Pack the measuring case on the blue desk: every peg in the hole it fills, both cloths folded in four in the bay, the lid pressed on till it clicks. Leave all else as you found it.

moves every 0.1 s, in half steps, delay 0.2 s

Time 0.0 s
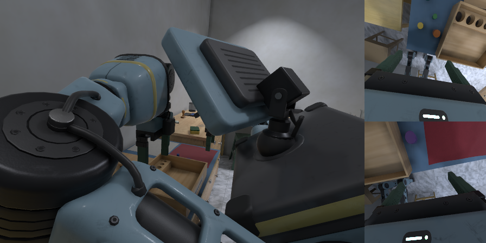C513 R544576459500600499530501595110e615549474 L493550359500600499530501595110e483513285

hold
R500494500 L500494500e493512504
R504488499499500498500e500486500 L502478499e484524514
R505474497e498476501 L502462501e483524522
R500454500500500500500e496468501 L500454500e489516526
R496448501501500502500e496462501 L500458500e494508521
R496456501e498462499 L500466500e495504519
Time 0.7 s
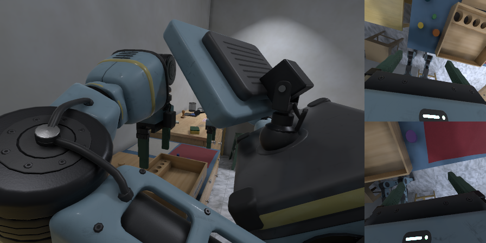C513 R545571459500600499530501596110e615546474 L493544359500600499530501595110e480516287

R498474499e504464499 L498478499e497498512
Re504480499
R500500500
hold
hold
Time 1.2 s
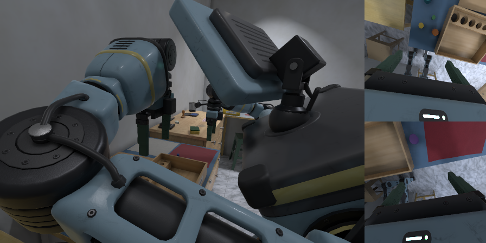C513 R544564459500600499530501595110e614537474 L493538358500600499530501595110e479517291

hold
hold
L499500502 B500498500
B501496500
B501494500
B501491500
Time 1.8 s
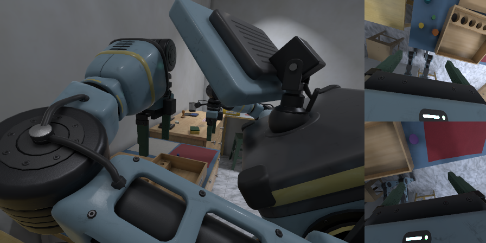C513 R544563459500600499530501595110e614538474 L493538359500600499530501595110e479517291

B501489500
B502486499
B502484499
B503482500
B503480500
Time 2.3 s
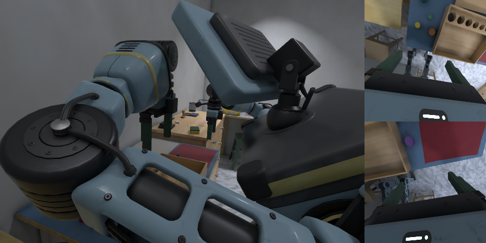C513 R545563465499600499530501595110e616538481 L494538365500600499531501595110e481517299

B503477499
B503475499
B504474499
B504472499
B504470499
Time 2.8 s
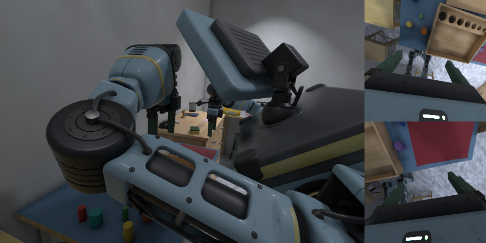C513 R547563476499600499530501595110e618538491 L496538376500600499531501595110e482517308

B504468500
B504467500
B505466499
B505465499
L500500500 B505463499
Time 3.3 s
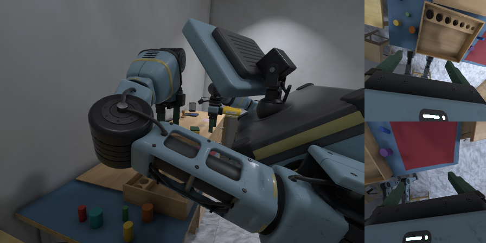C513 R551563494499600499530501595110e622538510 L499538394500600499531501595110e486517329

B505462499
B505461499
B506461499
B506460499
B506460499
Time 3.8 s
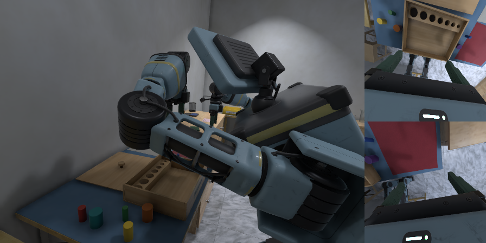C513 R555563514499600499531501595110e626538531 L503538414500600499531501595110e489517349

B505459499
B505459499
B505459499
B506460499
B506460499
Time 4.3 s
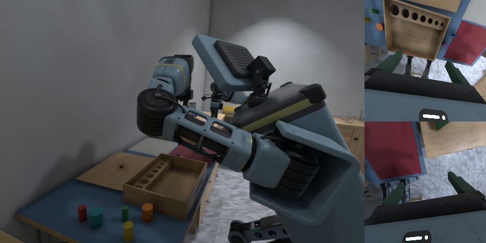C513 R559563536499600499531501595110e630538552 L507538437500600499532501595110e493517371

B505460499
B505461499
B505462499
B505463499
B505463499
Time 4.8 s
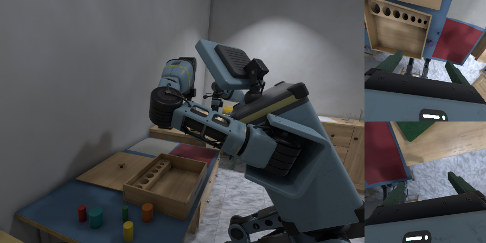C513 R564563556499600499531501595110e634538569 L511538456500600499532501595110e496517389

B505464499
B505466499
B505468499
B504469499
B504471499
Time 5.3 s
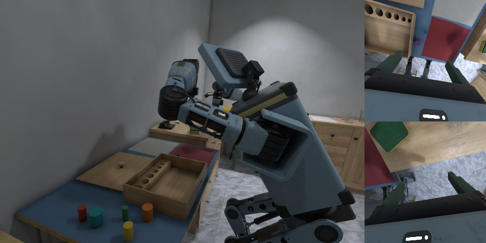C513 R568563575499600499532501595110e638538589 L515538476500600499532501595110e500517409

B504473499
B503474499
B503476499
B503478500
B503481500
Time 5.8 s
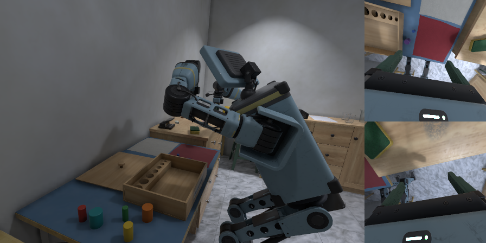C513 R571563592500600499532501595110e642538606 L518538493500600499533501594110e503517427

B502483500
B502485499
B502487499
B502490500
B501492500
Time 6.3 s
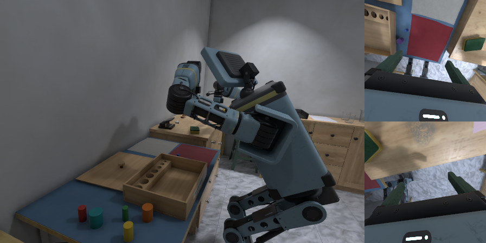C513 R574563601499600499532501595110e644538615 L520538502500600499533501594110e505517436

B500495500
B500497500
hold
hold
hold
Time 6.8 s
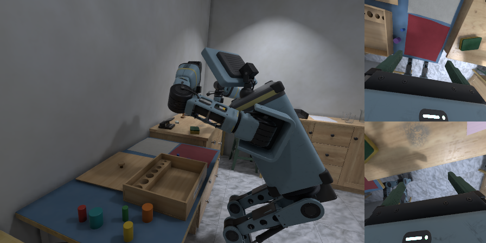C513 R574563605499600499532501595110e645538618 L521538506500600499533501594110e505517438

hold
hold
L495504488500498500460e499492483
L487508473500496500460e497482458
L476516452500494500460e498472433
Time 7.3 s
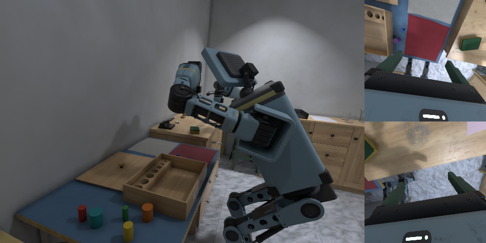C513 R574563605499600499532501595110e645538618 L521538505500600499533501594110e505517438

L467522433500490500460e501468407
L459528418500488500473e506472391
L455530408500488500500e505494393
L456530407500488500500e501522399
L456532407500486500500e504532405
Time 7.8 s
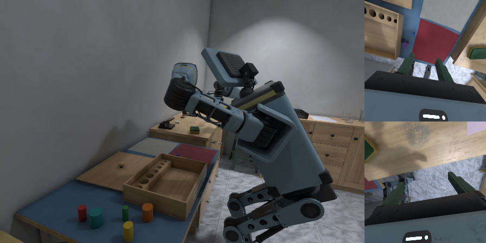C513 R574563604499600499532501595110e645538618 L511545487500600499524501597055e505511413

L453532408500486500500e510530411
L454532406500488500500
L456532407500488500500
L456530407500486500500
L455532408498486499500
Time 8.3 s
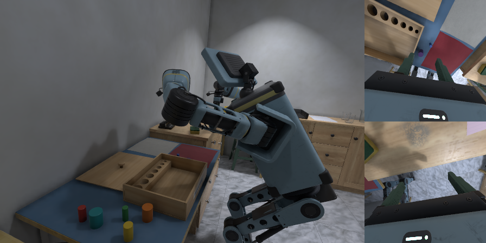C513 R574563605499600499532501595110e645538618 L499552464500600500513500599055e506518393

L455532408498488499500e532526432
L454532406500488500500e537522434
L454530406499486502500
L456532407499486502500
L455532408500486500500
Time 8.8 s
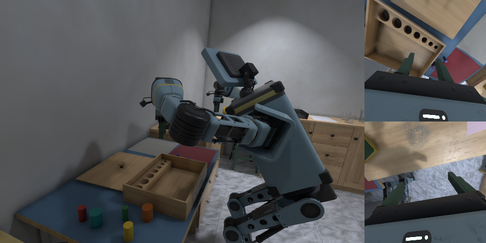C513 R574563605499600499532501595110e645537618 L487561440500600500501500600055e514526373

L456532407500486500500
L456532407498488499500
L456532407498488501500e529512471
L454532406499486502500e526510474
L453530408499486502500e522510479
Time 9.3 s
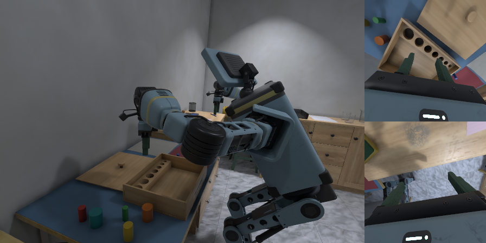C513 R574563604499600499532501595110e645538618 L474570415501600500489500599055e523533360

L456532407500488500500e516510486
L456530407500488500500
L456532407499486502500
L456532407498486501500
L455532408498486501500
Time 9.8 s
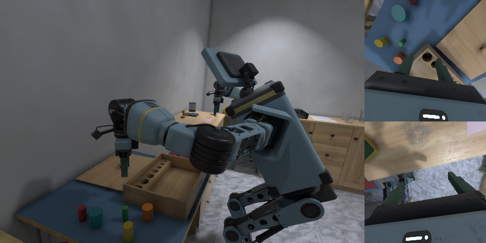C513 R574563605499600499532501595110e645538618 L460579388500600500475500597055e528536355

L457528415500488500500
L463526425500490500500
L474518445499492502500
L483512466
L489504487498498501500
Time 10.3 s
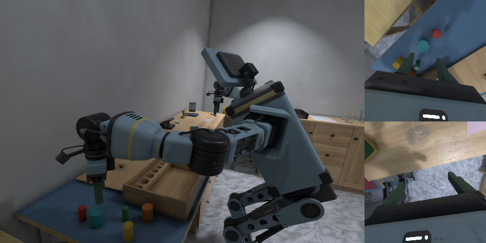C513 R574563604499600499532501595110e645538618 L449586367501600500465500594055e525538357

hold
L499498502500500500500
hold
hold
hold
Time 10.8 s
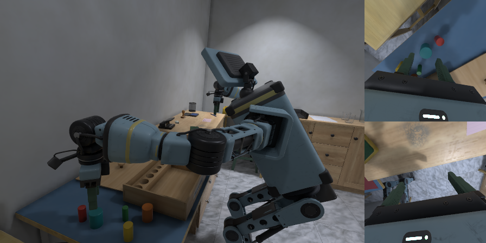C513 R574563605499600499532501595110e645538618 L448587365500600500464500593055e524538358

L501510502
L505520504e504500495
L505530504e508500494
L503534503
L502536501
L502534501
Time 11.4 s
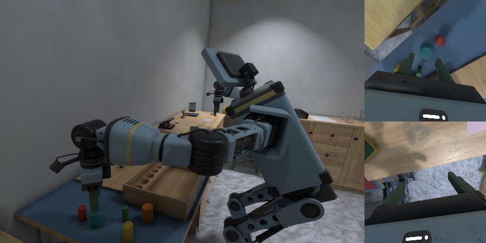C513 R574563604499600499532501595110e645538618 L449591366500600500464500593055e525539357

L500530500
L500524500
hold
L500504500
hold
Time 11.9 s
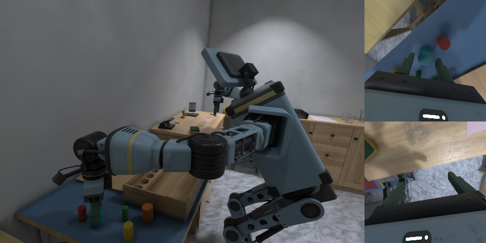C513 R574563605499600499532501595110e645538618 L449599366500600500464500593055e525541357

L500500500500500500477
hold
hold
hold
hold
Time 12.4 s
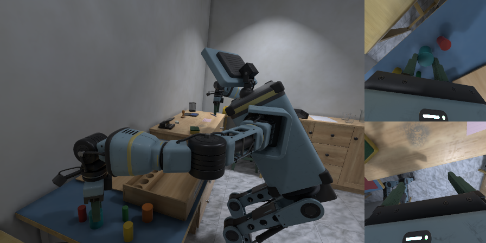C513 R574563605499600499532501595110e645538618 L449599366500600500464500593038e525541357

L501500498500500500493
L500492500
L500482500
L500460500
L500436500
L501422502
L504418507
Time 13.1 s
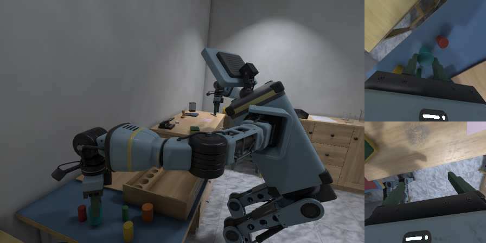C513 R574563604499600499532501595110e645538618 L449591366500600500464500593038e526539357

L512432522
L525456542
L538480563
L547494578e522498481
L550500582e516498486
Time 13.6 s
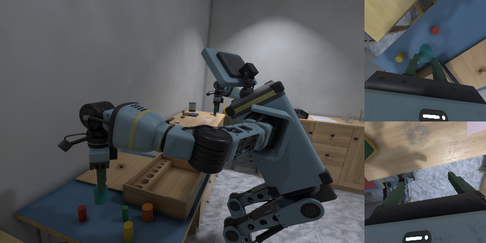C513 R574563605499600499532501595110e645538618 L453577372500600500464500593031e527536356

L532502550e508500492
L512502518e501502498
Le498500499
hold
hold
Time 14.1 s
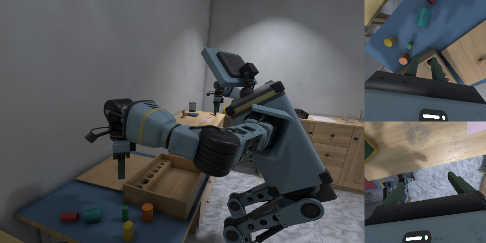C513 R574563604499600499532501595110e645538618 L461576385500600499464501593031e530536353

L495504495499500504523
L489512489498502508500
L479522478494504513500
L469532470493506519500
L461540462491506524500
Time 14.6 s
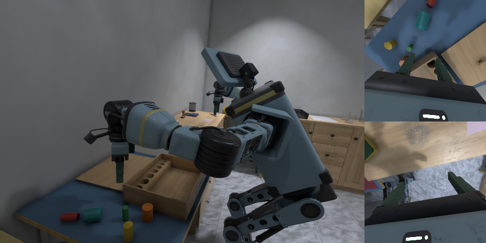C513 R574563605499600499532501595110e645538618 L460578383496600499465500594054e531536352

L456544457490506528500
L458542457491506526500
L464536465492506523500
L474524474495504517500
L485514486497504512500
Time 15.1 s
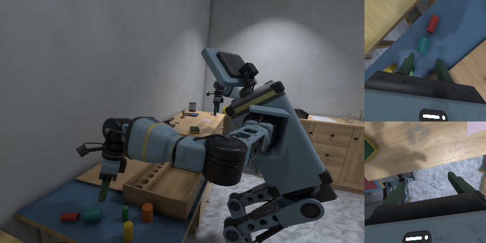C513 R574563604499600499532501595110e645538618 L449588373474596492470500596054e534539350

L493506494
hold
hold
L500500500
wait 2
L500510500
L500520500
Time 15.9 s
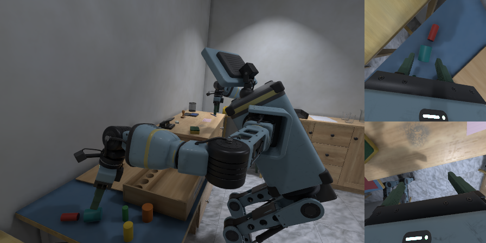C513 R574563605499600499532501595110e645538618 L446591371467594491473500596054e536541348

L500532500
L500538500
L500540500
L500538500
L502534501
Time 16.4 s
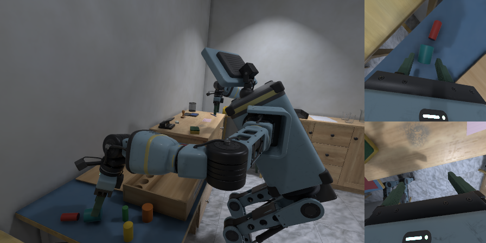C513 R574563605499600499532501595110e645538618 L446600371467594491473500596054e536542349

L502524501
L499514502
hold
L500500500
L501498498500500500476
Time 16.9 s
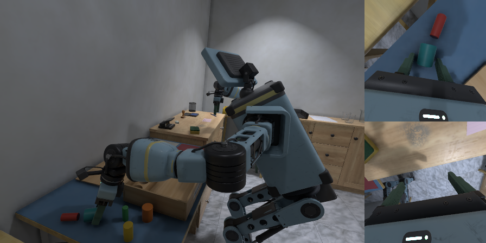C513 R574563605499600499532501595110e645538618 L446605371467594491473500596054e535543349

hold
L500500500
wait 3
L500498500500500500490
L500488500
L500470500
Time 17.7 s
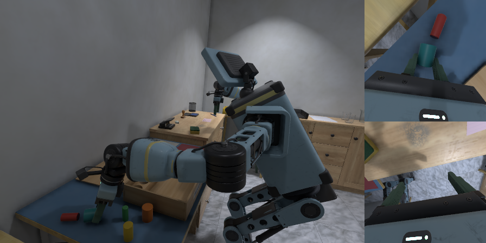C513 R574563605499600499532501595110e645538618 L446605371467594491473500596038e536543349

L500442500
L502420501
L507414498
L513422497
L515448498505496497500
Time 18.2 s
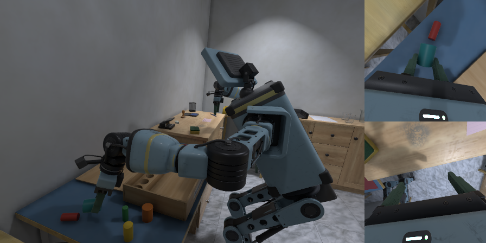C513 R574563605499600499532501595110e645538618 L446591371467594491473500596037e537541348

L517476499512490495500
L519490497519484491500
L523492498526480491500
L525492499528478489500
L530496498529476487500
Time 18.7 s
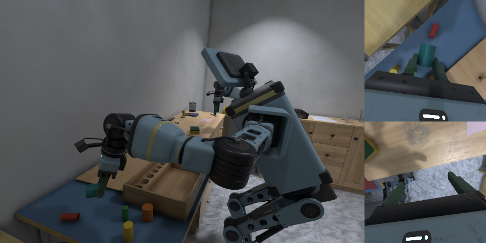C513 R574563605499600499532501595110e645538618 L450582370471596496466494594037e538540347

L532500498529476487500
L534500497528476489500
L534500497528478489500
L534500497528478489500
L532500498529478487500
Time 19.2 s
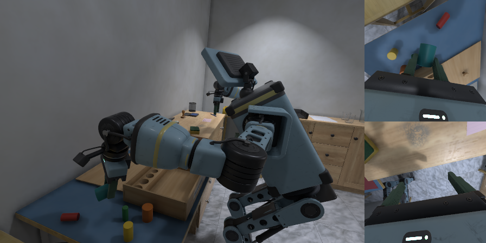C513 R574563604499600499532501595110e645538618 L459581369481597518443474578037e545540343

L534498499529478487500
L534498497528476489500
L532498497528476489500
Re500500500 L532500497529478487500e532508488
L532500497529478487500
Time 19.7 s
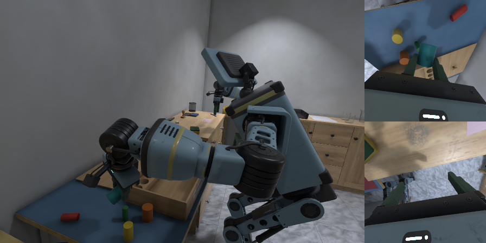C513 R574563605499600499532501595110e645538618 L468580368486591539425464556037e553539340

L532496497528476489500
L533498495528476489500
L532498497528478489500
L532498497528478489500
L530498496528478489500
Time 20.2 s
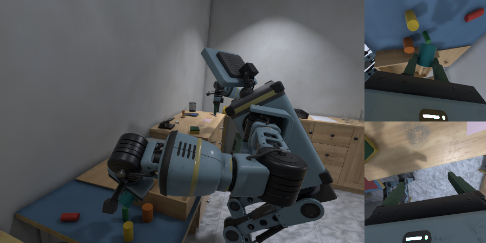C513 R574563605499600499532501595110e645538618 L477580367485580558412463528037e563541337

L530496496529478487500
L531496494529478487500
L531496494528476489500
L531496494528476489500
L529496494528478489500
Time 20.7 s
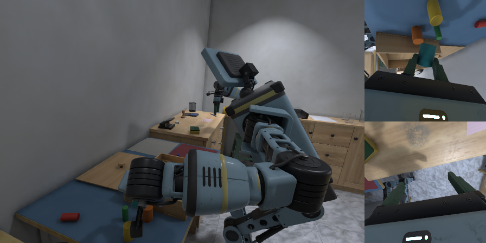C513 R574563605499600499532501595110e645538618 L484579366481566572405469503037e572542335

L529498494528478489500e542512499
L526498495528478489500e546518500
L524500494528476489500
L522504494529478487500e540518505
Re498502499 L518506495526480489500e538530506
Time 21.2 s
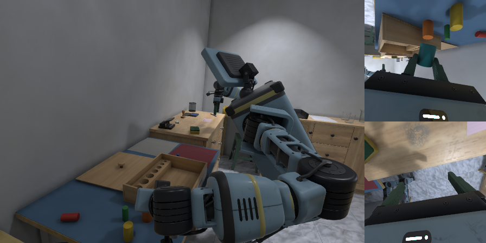C513 R574563604499600499532501595110e645537618 L493578364469547583405484473037e586545334

L514508496521482491500e535536508
L516516496514488494500e528542510
L518528497507494496500e522544510
L513542497e512538510
L509554498
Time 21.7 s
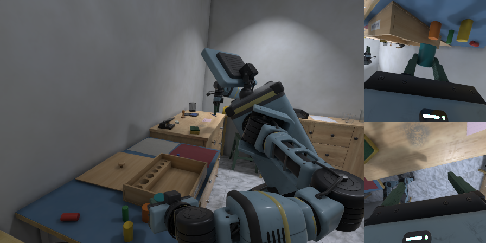C513 R574563605499600499532501595110e645538618 L497581363460535585410499457037e593553336

L502552499500500500500
L501554498
L500544500
L500534500
L500518500
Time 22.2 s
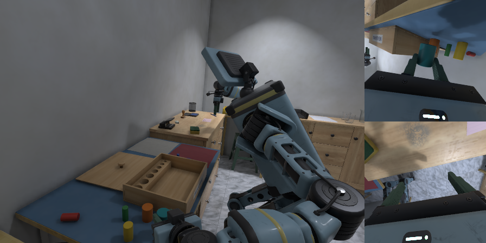C513 R574563604500600499532501595110e645537618 L499595363459534585410500456037e594560337

L500506500
hold
hold
hold
L500504500
L500508500
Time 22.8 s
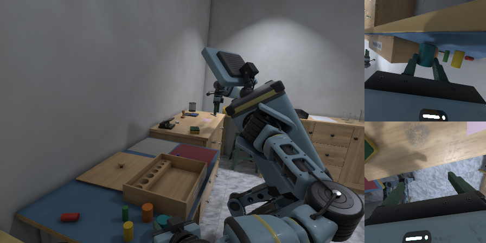C513 R574563605499600499532501595110e645537618 L499598362459534584410500456037e593560337

L500510500
L500510500
L500512500
L500500500
hold
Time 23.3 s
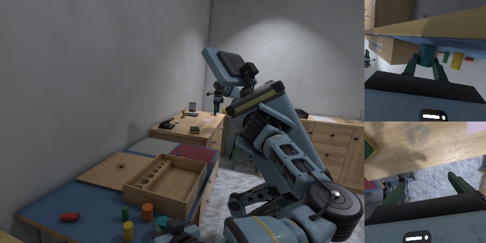C513 R574563605499600499532501595110e645537618 L499599363459534585410500456037e593561337

hold
hold
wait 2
L501500498500500500518
hold
L500500500
